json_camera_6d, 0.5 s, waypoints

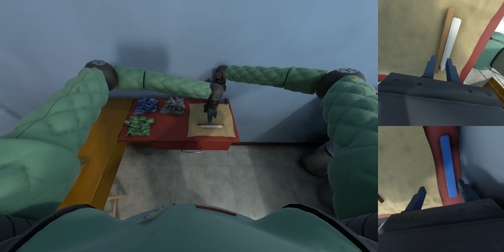R 207 -206 948, 0 60 80, 1 -80 60, 78. L 130 -42 807, 0 62 79, -2 79 -62, 25. Base. Head 0 52. Camera 1433, 0 -61 -79
{"right": {"position": [0.207, -0.206, 0.948], "rotation": [-1.000, -0.008, 0.001, 0.007, -0.799, 0.601], "gripper": 0.078}, "left": {"position": [0.130, -0.042, 0.807], "rotation": [1.000, 0.014, -0.008, -0.016, 0.788, -0.615], "gripper": 0.025}, "base": [0.000, 0.000, 0.000], "head": [-0.001, 0.900]}

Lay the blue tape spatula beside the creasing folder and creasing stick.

{"right": {"position": [0.207, -0.198, 0.962], "rotation": [-1.000, -0.009, 0.000, 0.007, -0.804, 0.595], "gripper": 0.078}, "left": {"position": [0.057, -0.038, 0.757], "rotation": [1.000, 0.014, -0.008, -0.016, 0.787, -0.617], "gripper": 0.025}, "base": [0.000, 0.000, 0.000], "head": [0.001, 0.899]}
